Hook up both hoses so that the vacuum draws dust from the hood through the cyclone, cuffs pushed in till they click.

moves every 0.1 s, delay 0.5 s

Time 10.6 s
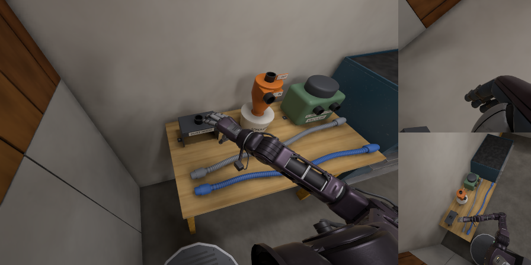C550 R514613341456578545446437556081t513490603i518589604m503590605r489590602l476588586e596596266 E485550

hold
R499501499
hold
hold
hold
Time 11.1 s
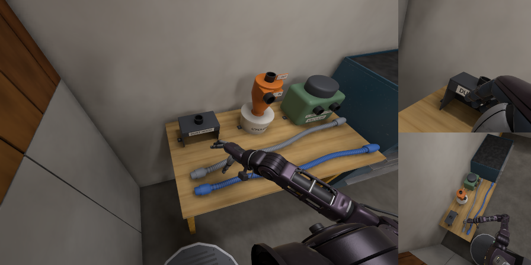C550 R519631327449586508464470588081t513490603i518589604m503590605r489590602l476588586e598597257 E485550

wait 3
R492510501500501500500t500510501i500490501m500489500r500489500l500492504
R485521502t500512501i500488501m500488500r500488500l500491504
R477533502500501499500t500512500i500489500m500488500r500489500l500492504
R474540503t500505500i500496500m500495500l500495502
R472543503t500503500i500498500m500499500r500497500
R474541503t500510500i500494500m500497500r500497500l501498501
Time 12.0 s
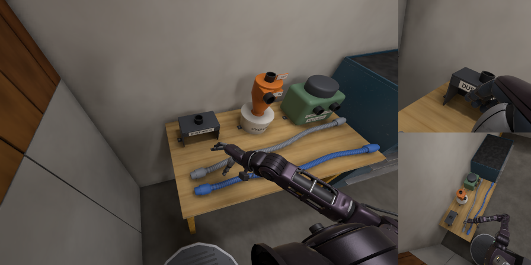C550 R519632327449586506464472589081t513490603i518589604m503590605r489590602l476588586e598597257 E485550

R477536502t500506500i500498500m500499500r500498500
R482529501t500513499i500494500m500496499r500494500l500495501
R489518501t500508500i500491500m500490500r500490500l500488501
R494509500t500510500i500488500m500488500r500488500l500488500
R498503500t500508500i500488500m500488500r500488500l500491499
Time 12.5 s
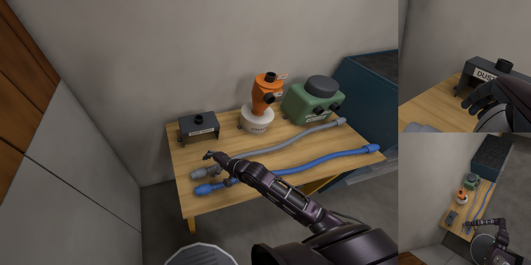C550 R509648328450586506464473589060t513503604i518576605m503576605r490576602l476577591e586609257 E485550

Rt500498500i500499500m500491500r500495500l500495500
R499501499500500499500t501509498i500495499m500500499r500499500l500499500
R499502499t501521495i500491498m500500499r500498499
Rt502527492i499488497m500497498r500497499
Rt501524493i499487497m500495499
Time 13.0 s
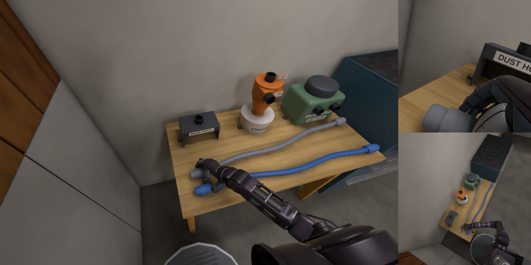C550 R501660329450586507465472589035t513517605i518565606m503565605r490563602l477564592e577616258 E485550

Rt501525492i499484496m500492498l500498500
R500494499t502532488i500479495m500490498r501495499
R501482497t502534486i500478494m500490497
R504467496501501499500
R508454496502501496500t502535485
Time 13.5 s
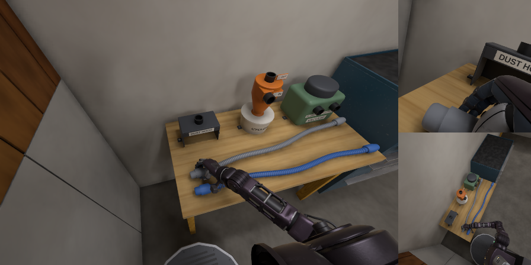C550 R501660329450586507464472589034t514518604i517565605m503564605r489562602l477561592e576616258 E485550

R514448499503501492500
R520445504504502489500
R524446507505502487500
R525447508505502485500
R525448509505502485500
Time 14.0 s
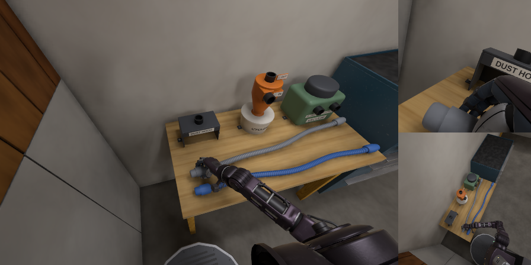C550 R502654328451587507465472589033t514519604i518564605m503564605r489561602l477560592e578615256 E485550

R526448510505502485500
R527450511505502485500
R529452513505501485500e524456530
R530455515505501485500e531440528
R533456517505500484500e534429522
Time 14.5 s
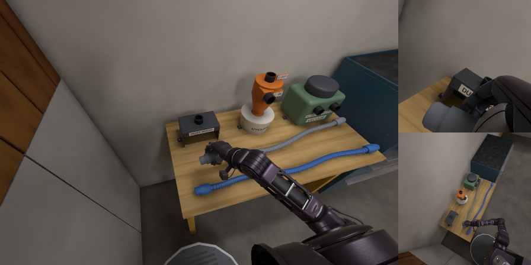C550 R513628330468594515462473589033t514519604i518564605m503564605r489562602l477560592e586608260 E485550

R535458518506500484500e527431513
R537461520506499485500e520443503
R537464522505499485500e514459498
R539465524505499485500t501534485m501490497
R538468526506498484500
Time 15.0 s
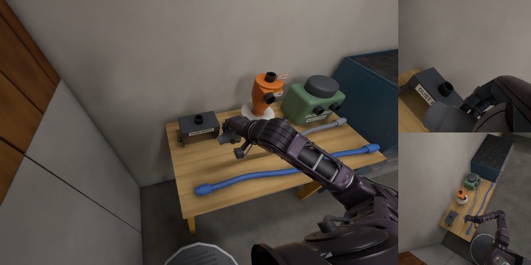C550 R528604336493597524458475587033t514519604i518564605m503564605r489562602l477560592e597589274 E485550

R537470529507498483500
R534473531507497483500
R530476534507496483500
R525482537508495482500
R520487539509494481500
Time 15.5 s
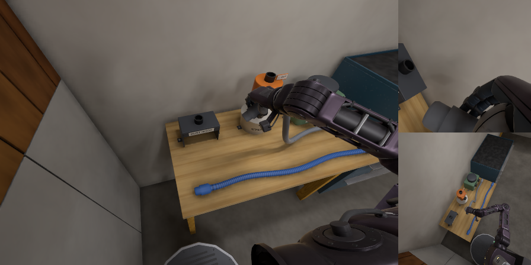C550 R547586347517593532451480585033t514519604i518564605m503564605r489562602l477560592e606564277 E485550

R515492539510493482500
R510496539510492482500
R507499539509492483500
R505501540509492483500
R505502540510492483500
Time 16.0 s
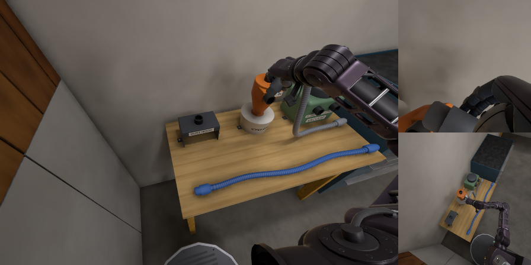C550 R566572365542578546440486579033t513519604i518564605m504564605r489562602l477560592e604563282 E485550

R505502539510492483500
R504505535508493486500
R503511529506495490500
R501516520504497494500
R500516512
